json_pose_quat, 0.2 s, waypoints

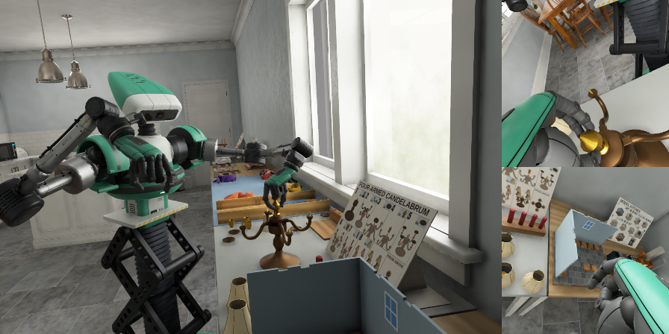R 436 -336 383, -1 0 -100, 98 18 -1, 40, tips 15 9 117, 15 85 118, 6 43 74, -10 40 66, -22 39 59. L 502 133 220, -2 -1 -100, 59 80 -2, 23, tips 16 -27 124, 23 -66 126, 6 -65 125, -11 -43 56, -22 -42 51. Base. Camera 1044 -832 538, -54 83 -16, 84 54 -8
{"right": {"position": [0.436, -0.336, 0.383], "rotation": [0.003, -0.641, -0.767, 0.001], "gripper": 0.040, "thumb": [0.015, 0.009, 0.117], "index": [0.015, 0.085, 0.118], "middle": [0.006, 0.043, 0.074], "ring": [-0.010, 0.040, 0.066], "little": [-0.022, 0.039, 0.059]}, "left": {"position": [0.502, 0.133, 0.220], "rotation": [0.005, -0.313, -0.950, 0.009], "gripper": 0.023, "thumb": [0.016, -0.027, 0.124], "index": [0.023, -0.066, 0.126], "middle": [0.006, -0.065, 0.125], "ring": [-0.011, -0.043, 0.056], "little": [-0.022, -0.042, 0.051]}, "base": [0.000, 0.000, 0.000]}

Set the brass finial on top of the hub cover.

{"right": {"position": [0.436, -0.335, 0.383], "gripper": 0.041, "index": [0.015, 0.084, 0.118], "middle": [0.006, 0.044, 0.073], "little": [-0.021, 0.039, 0.059]}, "left": {"position": [0.503, 0.135, 0.219], "rotation": [0.008, -0.378, -0.926, 0.005], "thumb": [0.016, -0.026, 0.124], "index": [0.024, -0.066, 0.126], "middle": [0.006, -0.066, 0.125], "little": [-0.022, -0.041, 0.052]}}
